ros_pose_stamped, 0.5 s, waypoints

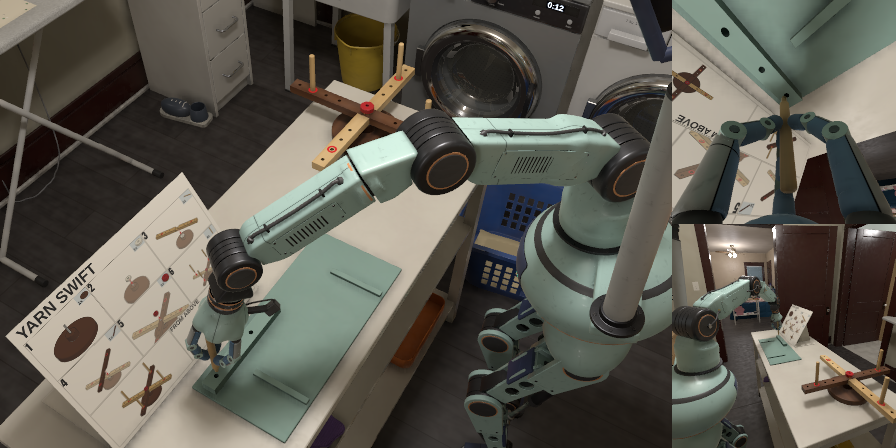R 570 465 101, 21 16 -96, -16 98 13, 7, tips 0 -10 145, 11 7 146, -10 5 145. Base. Camera 160 992 1182, 21 -62 -76, -95 -32 0
pose: {position: {x: 0.5704, y: 0.4655, z: 0.1010}, orientation: {x: -0.073, y: 0.988, z: 0.073, w: 0.111}}
gripper: {position: 0.0074}
thumb: {thumb_x: 0.0000, thumb_y: -0.0101, thumb_z: 0.1452}
index: {index_x: 0.0111, index_y: 0.0072, index_z: 0.1456}
middle: {middle_x: -0.0104, middle_y: 0.0054, middle_z: 0.1453}
base: {forward: 0.0000, left: 0.0000, turn_left: 0.000}

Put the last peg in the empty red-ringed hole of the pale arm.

pose: {position: {x: 0.5669, y: 0.3714, z: 0.1357}, orientation: {x: -0.017, y: 0.992, z: 0.065, w: 0.105}}
gripper: {position: 0.0093}
thumb: {thumb_x: 0.0000, thumb_y: 0.0076, thumb_z: 0.1343}
index: {index_x: -0.0129, index_y: -0.0069, index_z: 0.1274}
middle: {middle_x: 0.0135, middle_y: -0.0075, middle_z: 0.1285}
base: {forward: -0.0004, left: 0.0000, turn_left: 0.000}
